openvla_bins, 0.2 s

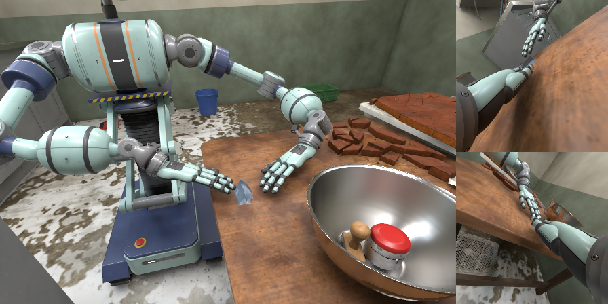R -75 125 611, 36 85 39, 92 -24 -32, 29, tips 55 104 74, 26 143 98, 5 152 104, -18 145 98. L 168 104 657, -13 95 28, 74 -10 66, 30, tips 55 -104 75, 27 -144 97, 5 -154 102, -18 -145 97. Camera 1007, -5 -85 -53

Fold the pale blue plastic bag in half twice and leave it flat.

119 130 125 128 127 127 78 128 128 128 128 128 128 128 129 127 128 128 128 128 128 128 128 128 128 79 128 128 128 128 128 128 128 128 128 128 128 128
